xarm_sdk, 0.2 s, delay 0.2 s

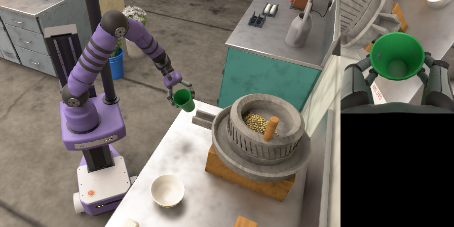R 161 478 181, 75 28 -60, -4 -89 -46, 69, tips 18 -42 146, 18 43 146, -18 39 147, -18 -40 146. Camera 1016 96 1018, -67 24 -70, 33 94 1
arm.set_servo_cartesian([161.3, 478.4, 180.5, -142.4, -40.7, -29.5])
arm.set_gripper_position(463)
arm.move_thumb(18.5, -42.1, 146.2)
arm.move_index(18.4, 42.5, 146.4)
arm.move_middle(-18.4, 38.6, 146.6)
arm.move_ring(-18.4, -40.1, 146.3)

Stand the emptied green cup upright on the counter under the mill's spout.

arm.set_servo_cartesian([183.4, 466.9, 117.6, -158.9, -50.6, -11.9])
arm.set_gripper_position(364)
arm.move_thumb(18.4, -31.2, 145.2)
arm.move_index(18.4, 24.7, 144.4)
arm.move_middle(-18.4, 20.7, 143.6)
arm.move_ring(-18.4, -22.1, 143.5)
